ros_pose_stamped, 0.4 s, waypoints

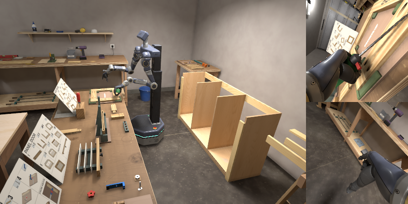R 540 -365 40, 10 -2 -100, 53 -84 7, 72, tips 15 -12 123, 15 105 124, 6 43 74, -10 40 66, -21 39 60. L 441 270 58, 31 34 -89, -94 21 -25, 0, tips 16 -37 119, 20 -51 123, 5 -43 120, -12 -46 120, -29 -55 109. Base. Camera 602 2332 924, -26 -87 -42, -96 27 3
right_pose: {position: {x: 0.5397, y: -0.3648, z: 0.0397}, orientation: {x: 0.959, y: 0.278, z: 0.043, w: 0.024}}
right_gripper: {position: 0.0717}
right_thumb: {thumb_x: 0.0148, thumb_y: -0.0122, thumb_z: 0.1230}
right_index: {index_x: 0.0154, index_y: 0.1055, index_z: 0.1238}
right_middle: {middle_x: 0.0064, middle_y: 0.0434, middle_z: 0.0739}
right_ring: {ring_x: -0.0101, ring_y: 0.0402, ring_z: 0.0659}
right_little: {little_x: -0.0213, little_y: 0.0390, little_z: 0.0596}
left_pose: {position: {x: 0.4405, y: 0.2702, z: 0.0579}, orientation: {x: -0.626, y: 0.743, z: 0.033, w: 0.237}}
left_gripper: {position: 0.0000}
left_thumb: {thumb_x: 0.0163, thumb_y: -0.0367, thumb_z: 0.1195}
left_index: {index_x: 0.0205, index_y: -0.0511, index_z: 0.1228}
left_middle: {middle_x: 0.0051, middle_y: -0.0430, middle_z: 0.1198}
left_ring: {ring_x: -0.0118, ring_y: -0.0456, ring_z: 0.1202}
left_little: {little_x: -0.0290, little_y: -0.0555, little_z: 0.1091}
base: {forward: 0.0000, left: 0.0000, turn_left: 0.000}

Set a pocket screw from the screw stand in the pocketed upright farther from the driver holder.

right_pose: {position: {x: 0.5396, y: -0.3647, z: 0.0399}, orientation: {x: 0.959, y: 0.278, z: 0.043, w: 0.025}}
right_gripper: {position: 0.0719}
right_thumb: {thumb_x: 0.0146, thumb_y: -0.0125, thumb_z: 0.1229}
right_index: {index_x: 0.0147, index_y: 0.1054, index_z: 0.1234}
right_middle: {middle_x: 0.0063, middle_y: 0.0434, middle_z: 0.0740}
right_ring: {ring_x: -0.0102, ring_y: 0.0401, ring_z: 0.0659}
right_little: {little_x: -0.0204, little_y: 0.0382, little_z: 0.0589}
left_pose: {position: {x: 0.4398, y: 0.2620, z: 0.0557}, orientation: {x: -0.626, y: 0.743, z: 0.033, w: 0.236}}
left_thumb: {thumb_x: 0.0147, thumb_y: -0.0578, thumb_z: 0.1119}
left_index: {index_x: 0.0195, index_y: -0.0352, index_z: 0.1159}
left_middle: {middle_x: 0.0051, middle_y: -0.0431, middle_z: 0.1194}
left_ring: {ring_x: -0.0116, ring_y: -0.0447, ring_z: 0.1199}
left_little: {little_x: -0.0288, little_y: -0.0522, little_z: 0.1083}
base: {forward: 0.0001, left: 0.0002, turn_left: 0.000}
